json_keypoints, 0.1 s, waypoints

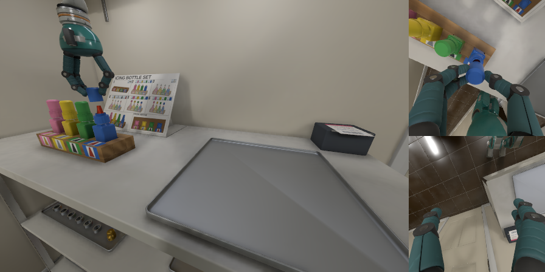R 398 -316 367, 1 0 -100, 0 100 0, 126, tips 0 -75 146, 12 74 147, -12 74 147. L 301 558 197, 1 -1 -100, 71 -71 1, 23, tips 0 19 144, 12 -21 146, -12 -20 146. Base. Head 39 20. Camera 180 59 207, 73 59 -34, 63 -78 0
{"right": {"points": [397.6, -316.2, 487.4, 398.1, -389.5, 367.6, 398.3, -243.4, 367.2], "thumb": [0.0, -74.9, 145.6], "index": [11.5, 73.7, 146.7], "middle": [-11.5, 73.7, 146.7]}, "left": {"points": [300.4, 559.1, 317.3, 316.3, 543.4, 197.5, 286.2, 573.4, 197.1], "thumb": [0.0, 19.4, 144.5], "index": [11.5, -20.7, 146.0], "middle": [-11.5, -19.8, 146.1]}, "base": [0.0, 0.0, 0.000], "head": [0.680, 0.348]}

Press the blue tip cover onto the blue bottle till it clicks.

{"right": {"points": [397.3, -316.0, 487.5, 397.3, -388.8, 367.4, 397.6, -242.7, 367.6], "index": [11.5, 73.6, 146.8], "middle": [-11.5, 73.6, 146.8]}, "left": {"points": [300.6, 558.7, 314.8, 311.4, 548.1, 195.0, 291.7, 567.8, 194.7], "thumb": [0.0, -8.9, 130.1], "index": [11.5, 2.8, 136.5], "middle": [-11.5, 3.2, 136.6]}, "base": [-0.1, 0.1, 0.000]}
